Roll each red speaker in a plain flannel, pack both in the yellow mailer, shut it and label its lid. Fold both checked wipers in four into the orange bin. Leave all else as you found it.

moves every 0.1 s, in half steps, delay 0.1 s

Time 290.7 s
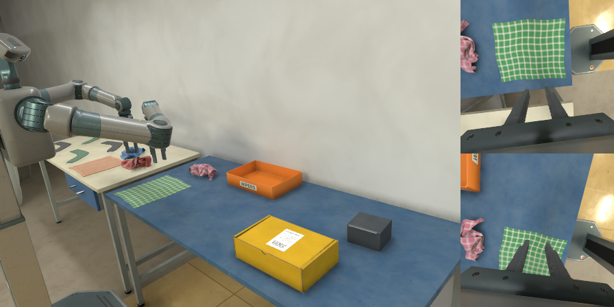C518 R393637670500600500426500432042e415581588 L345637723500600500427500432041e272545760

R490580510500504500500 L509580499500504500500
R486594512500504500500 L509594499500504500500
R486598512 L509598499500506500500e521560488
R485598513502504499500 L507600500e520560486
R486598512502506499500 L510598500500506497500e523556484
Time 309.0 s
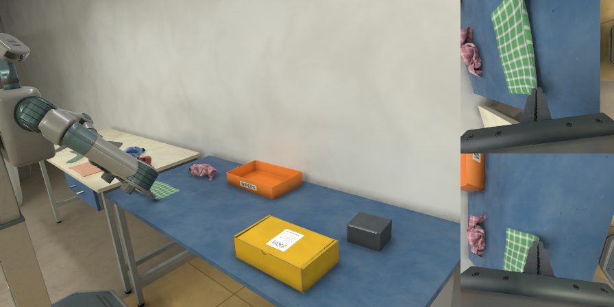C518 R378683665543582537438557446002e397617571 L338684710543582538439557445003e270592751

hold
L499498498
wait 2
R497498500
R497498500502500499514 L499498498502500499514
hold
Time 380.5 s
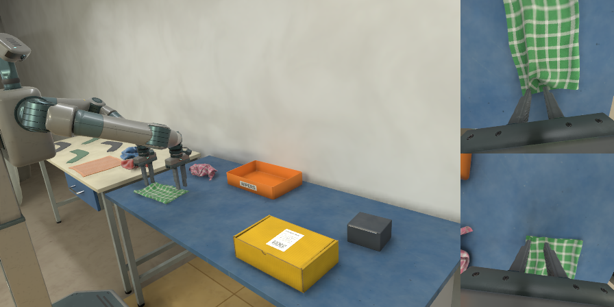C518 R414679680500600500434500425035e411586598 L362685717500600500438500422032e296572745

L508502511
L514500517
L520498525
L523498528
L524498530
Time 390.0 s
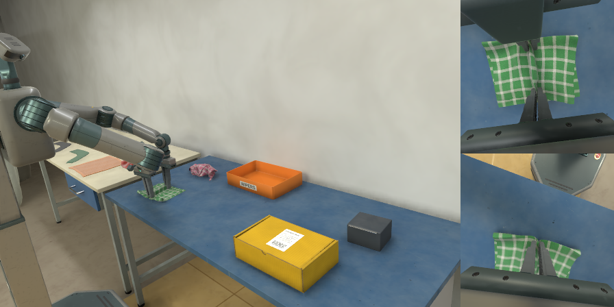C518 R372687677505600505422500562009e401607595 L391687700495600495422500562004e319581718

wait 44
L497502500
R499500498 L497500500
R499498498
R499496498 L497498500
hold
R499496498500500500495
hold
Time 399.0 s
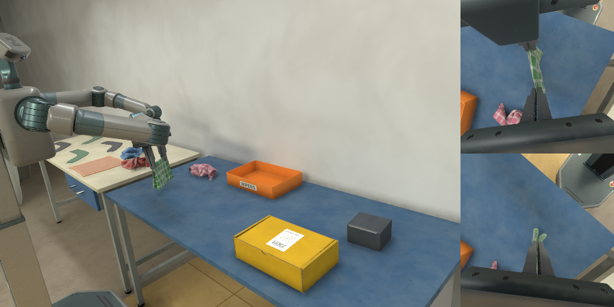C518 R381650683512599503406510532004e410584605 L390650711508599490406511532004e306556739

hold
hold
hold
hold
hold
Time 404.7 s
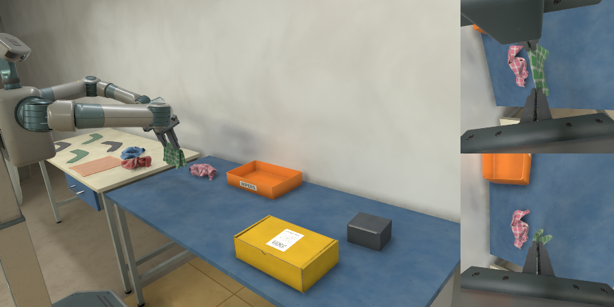C518 R411633708518595526429531437004e414566607 L392633730528595515429531437004e297541747

B507474500
B510466500
B512458500
B515451500
B516446501
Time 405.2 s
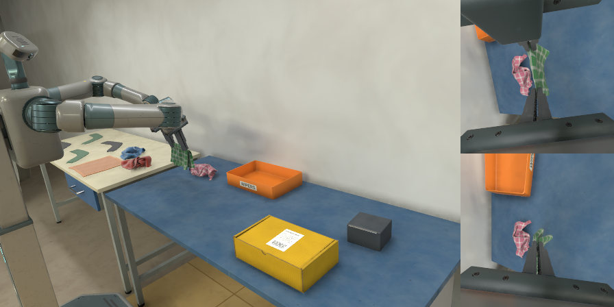C518 R425633699519595526429531437004e426566599 L406634721528595515429531437004e309542739

B518441501
B519436500
B520432500
B520430500
B521429500
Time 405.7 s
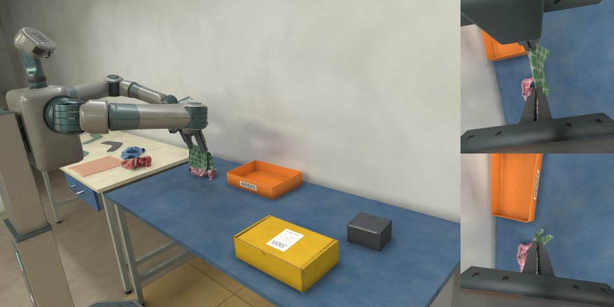C518 R454633682518595526429531437004e454566582 L434634704527595515429531437004e336542722

B521428500
B521429500
B520431500
B519434500
B518438500
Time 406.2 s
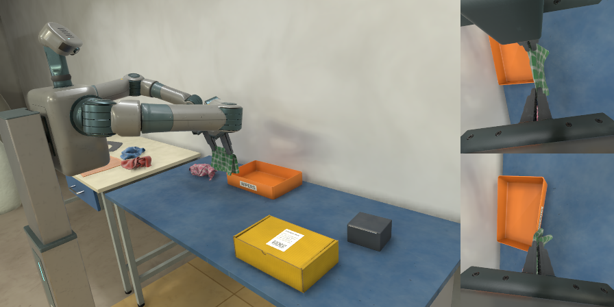C518 R486634661518595526429531437004e486566562 L467634683527595515429531437004e369541702

B517443500
B515449500
B513455501
B511462501
R494496502499500498500 B509470500
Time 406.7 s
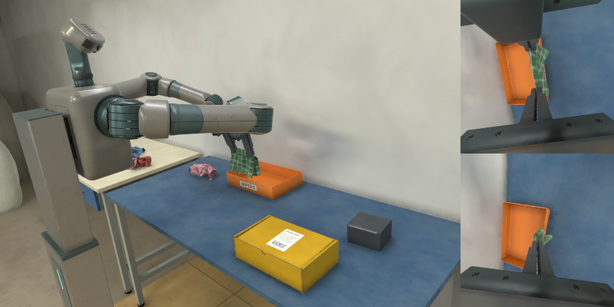C518 R510634646518595526429531437004e511566546 L490634668527595515429531437004e393541686

B507479500
B504487500
hold
hold
hold
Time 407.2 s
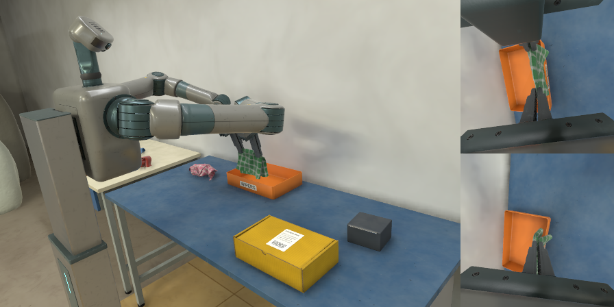C518 R517634642518595526429531437004e520566541 L497634664527595515429531437004e402541681

hold
hold
hold
R499498498
hold
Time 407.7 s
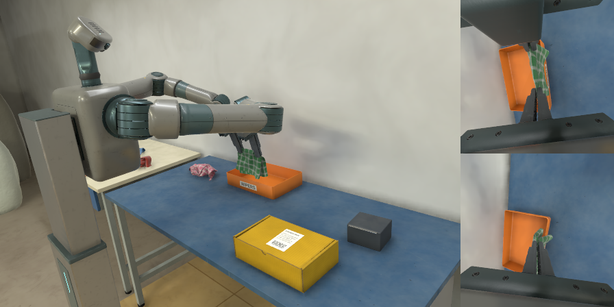C518 R517634642519595526429531437004e520566541 L497634664527595515429531437004e402542681

hold
hold
hold
hold
hold
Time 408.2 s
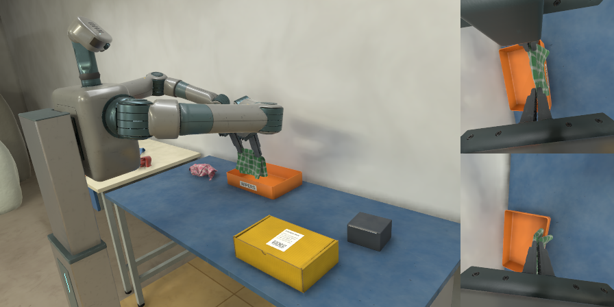C518 R516633642519595526429531437004e520566541 L497634664527595515429531437004e402541681

hold
hold
hold
hold
hold
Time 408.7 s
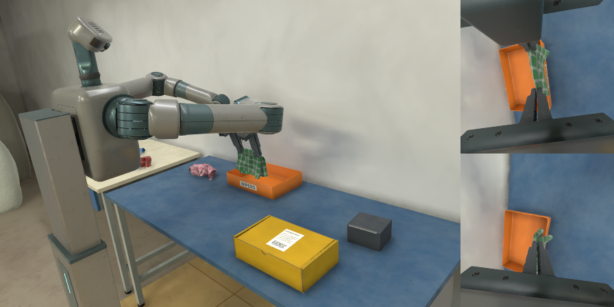C518 R516633642519595526429531437004e520566541 L497634664527595515429531437004e402541681

hold
hold
hold
R513498508503500498500 L511498509502500496500
R531498520505500494500 L529498521505500494500
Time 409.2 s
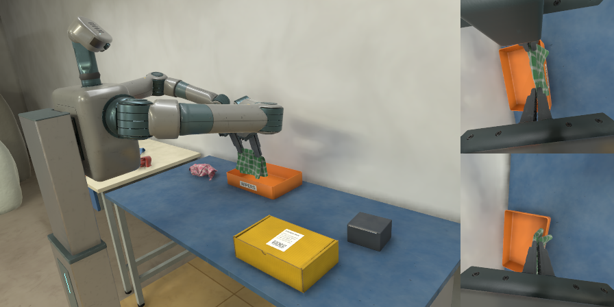C518 R516633642519595526429531437004e520566541 L497634664527595515429531437004e402541681

R554500535510500490500 L553498536509500489500
R569502545512500486500 L569500545512500486500
R578504550513502484500 L576504552513500484500
R578506550513502484500 L578506550513502484500e536526472
R575506550513502484500 L574508553513502484500
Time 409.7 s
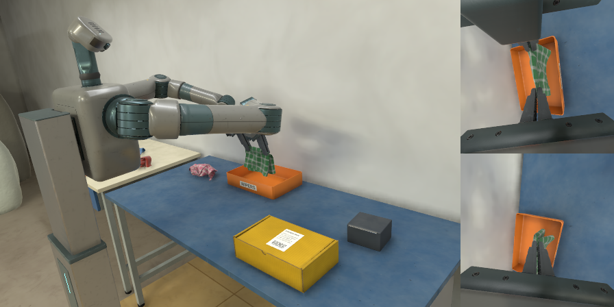C518 R528634650525591532431540439004e519567543 L509634672534592521431539439004e406544678

R572508549511500485500e483512532 L573508551514502485500
R568510547512500486500e483510534 L569510549512500486500
R565512547511500487500 L565514547511500487500
R563518544509500489500 L560518546509500489500
R559522541509500489500 L557522543509500489500
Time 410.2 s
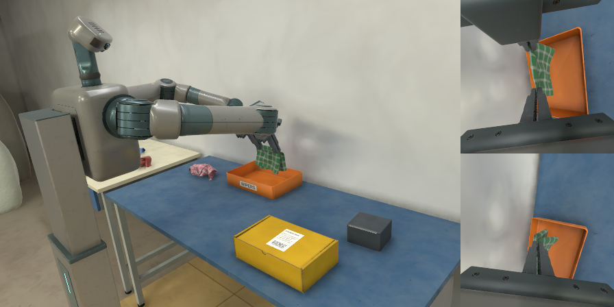C518 R542637661533586538435550443004e516569549 L523637683542586528435550443004e413550673

R555534539507500490500 L553534541509500489500
R551544537507500490500 L551544537507500490500
R546552534506500491500 L546552534507500493500
R538554529507500493500 L538554529505500494500
R528548522 L528548522505500494500
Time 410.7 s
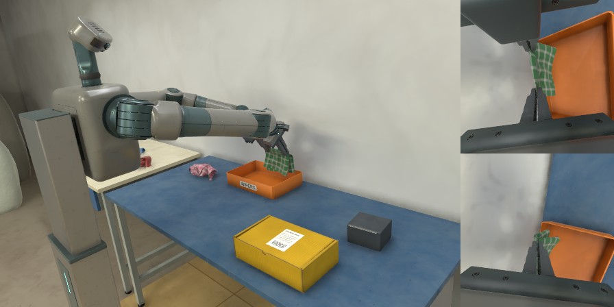C518 R553645669538582542438556445004e511574557 L534645691547583531437556446004e420560665

R519538516 L519538516
R511522509502500496500 L509524509
hold
L497500500502498499500
L496496498
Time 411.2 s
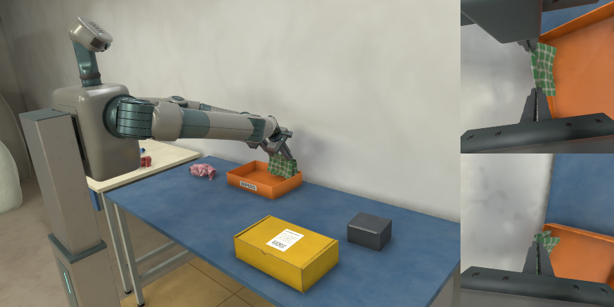C518 R557652672539581544439559447004e506578562 L538652694549581533439559447004e425569657

R496496498
hold
hold
hold
R496494498 L492494496
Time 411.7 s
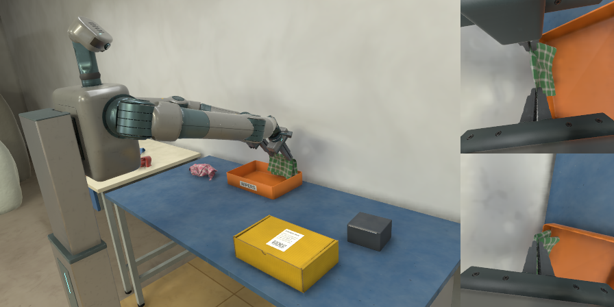C518 R557652672540581544439559447004e506579562 L538652694549581533439559447004e425569657

hold
R496494498 L492494496
hold
hold
hold
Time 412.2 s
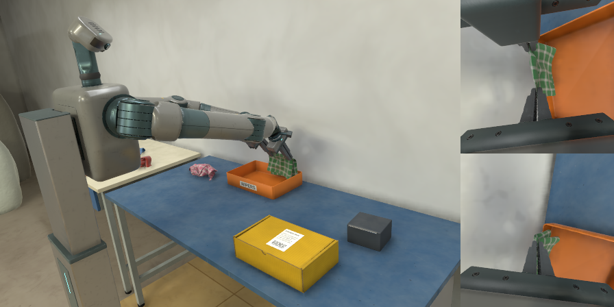C518 R557651672540581544439559447004e506578562 L538651694549581533439559447004e425569657

hold
hold
hold
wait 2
R490504493 L490504493
R484512487 L484512487
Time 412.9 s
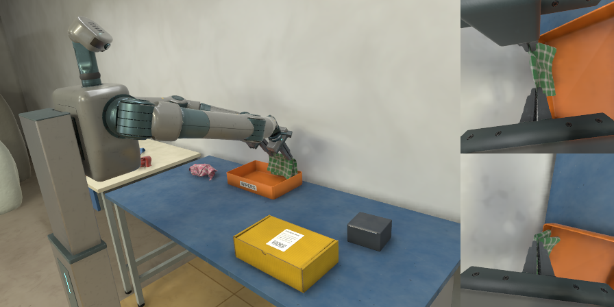C518 R557651672540581544439559447004e506578562 L538651694549581533439559447004e424569658

R475524479498500501500 L473524480
R469532473 L464532474498500501500e484506516
R464538469498500504500 L459536470497500502500
R460540467498500504500 L460538467496502505500
R460538467496500505500e503518483 L458538469496500505500
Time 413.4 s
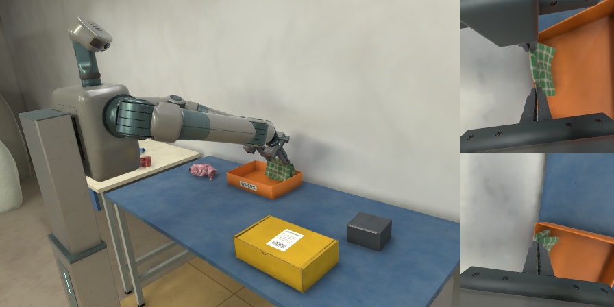C518 R552657668539581543439558446004e507581558 L533657690548581533439558446004e421569661

R460538467495500506500e502516486 L458540466495500506500
R460540467493500507500e499514488 L458538466495500506500
R458540466493500507500 L458540466493500507500
R461540466493500507500 L458538469493500507500
R460538467493500507500 L458540469493500507500
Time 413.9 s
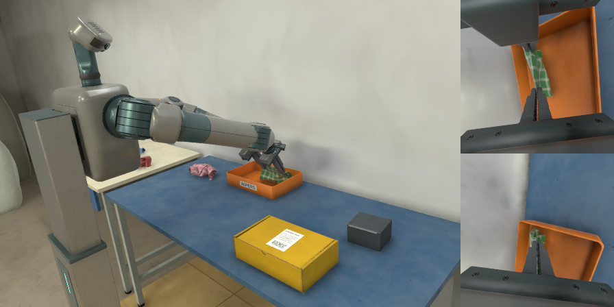C518 R545666661535585540436553444004e509585553 L525665683545584530436553444004e418570664

R461540469493500507500 L460540467493500507500
R461542469493500507500 L461542469494500509500
R462544468493500507500 L462542468494500509500
R464542469494500509500 L462542471494500509500e498520494
R468540472 L466540473493500507500e498520494
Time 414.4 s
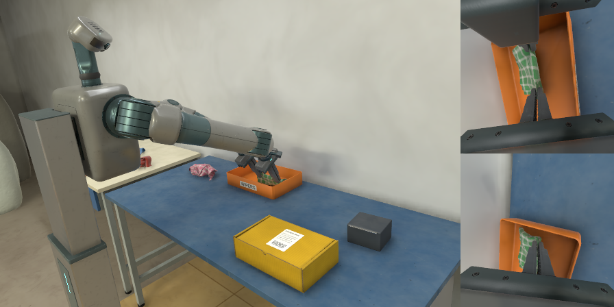C518 R538674655531588536434547442004e509589550 L518674677540588526433547442004e416574666

R470536475495500506500 L468536476495500506500
R476530480496500505500 L473530480496500505500
R480522485495500503500 L480524485498500504500
R486514490 L486514490
R491506494498500501500 L491506494498500501500
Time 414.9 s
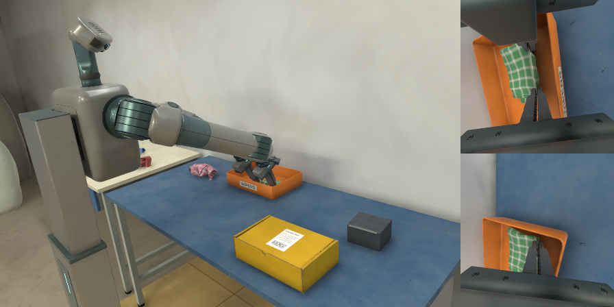C518 R533681651527590533432543441004e508592548 L513681673537590523432543441004e415577666

hold
hold
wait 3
R499498498 L500498500
hold
hold
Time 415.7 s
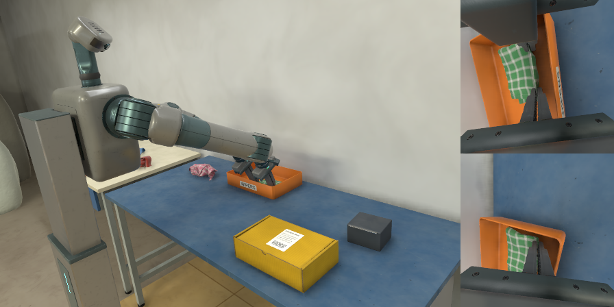C518 R532682651527590533431542441004e508593548 L513682673536590522431542441004e415577666

hold
hold
R499498498500500500514 L497498500500500500514
hold
hold
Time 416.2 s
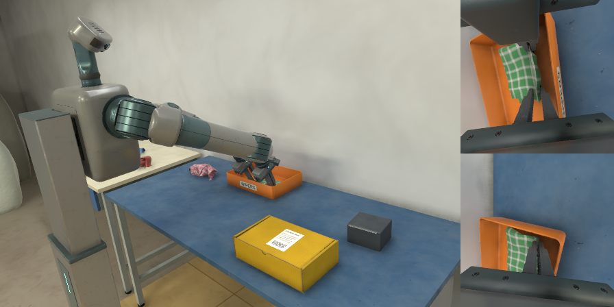C518 R533682651527591533431542441016e508593548 L513682673536591522431542441018e415577665

hold
R495490496 L495490496
R493480493 L491480494
R487464489 L484464492
R483450483 L476450487
R482446481e521472478 L475446486
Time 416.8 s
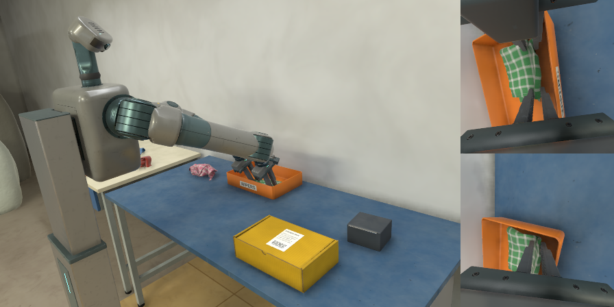C518 R532679650527590533431542441018e509592546 L512679672536591522431542441018e414576667

R484452482 L477452489
R487454485498502501500 L481456491498500501500
R487446485496506508500 L479454495496498505500e495464513
R482432486492514516505 L473442500493498510504
R477422482488522521500 L465428506489496515500
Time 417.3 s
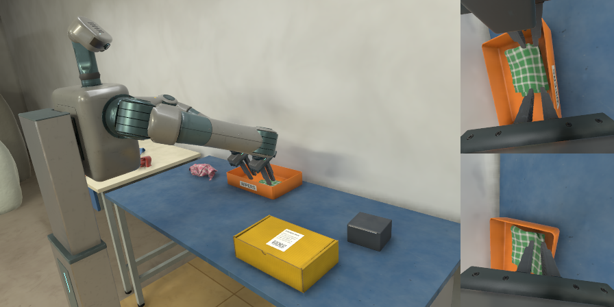C518 R529669646526591532430540441018e513587542 L508670670535591522431541440018e411569672

R472432481490528524503 L457430511488496518503
R468450483495534523500 L451446520487498519500
R465470488499538520504 L448464527488500518503
R463482492501540519500 L444480535488500518500
R458488500503540518503 L440484543490500517503
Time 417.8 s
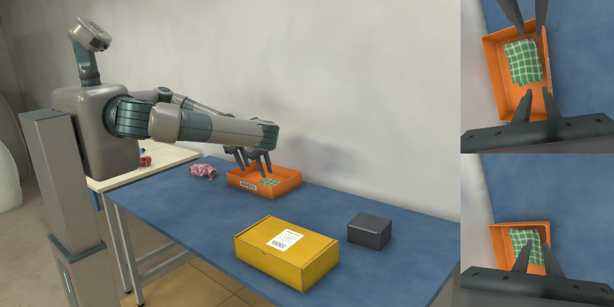C518 R524658643517596523414526457029e515581543 L499659674524596515428528436027e407559677

R453490506504542519500 L436486551490500517500e472490523
R447490511504542519504 L429488558490500517503
R441490517504542519500 L426490565490500517500
R439492521503540518504e483510534 L419492570490500517503
R436494528503540518500e479510537 L417494576490500517500
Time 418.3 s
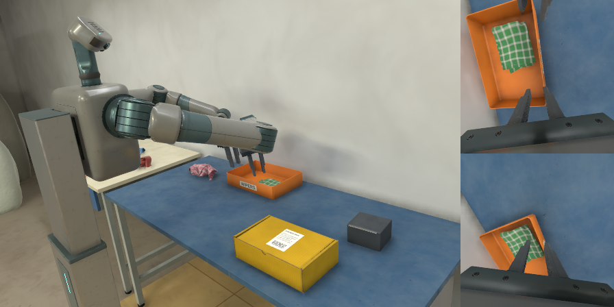C518 R514656645511597521402514484041e513583545 L486657684513599507426514434036e399557683

R436496531503540518503 L416494579492500516503
R439496531503536518500 L421494578493500515500
R445496527503532515500 L428496571495500513500
R455498522502524513500 L441498559495500511500e480506509
R467498516501518509500 L459498542496500508500
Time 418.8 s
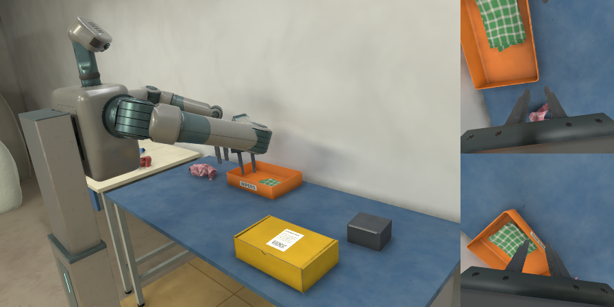C518 R502656651505598520401503510043e509586552 L470656700503600502425503434039e390557688

L475496523
L489496508
hold
hold
hold
